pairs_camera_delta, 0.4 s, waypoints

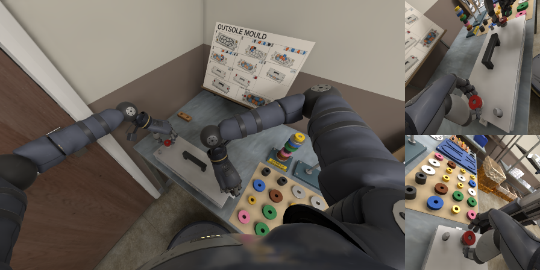R 98 187 544, 0 61 79, 55 66 -51, 39, tips 15 20 124, 24 73 125, 6 74 125, -10 40 66, -22 39 60. L -168 33 666, 0 61 79, -98 14 -11, 26, tips 15 -27 124, 24 -68 126, 6 -68 125, -10 -41 57, -21 -41 52. Base. Head -14 52. Camera 630, 0 -61 -79

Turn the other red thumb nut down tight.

R: position x=+0 y=+0 z=+0 rotation rx=+0.3 ry=-27.8 rz=-35.8 grip=-1 thumb thumb_x=+0 thumb_y=+0 thumb_z=+0 index index_x=+0 index_y=+0 index_z=+0 middle middle_x=+0 middle_y=-1 middle_z=+0 ring ring_x=+0 ring_y=+0 ring_z=+0 little little_x=+0 little_y=+0 little_z=-1 | L: position x=+1 y=+1 z=-1 rotation rx=-0.1 ry=+31.1 rz=+40.0 grip=-14 thumb thumb_x=+1 thumb_y=-10 thumb_z=-2 index index_x=-1 index_y=+7 index_z=-2 middle middle_x=+0 middle_y=+5 middle_z=-2 ring ring_x=+0 ring_y=+0 ring_z=+0 little little_x=+0 little_y=-1 little_z=-1 | base forward=+0 left=+0 turn_left=+0.0 | head pan=+0.9 tilt=-0.4
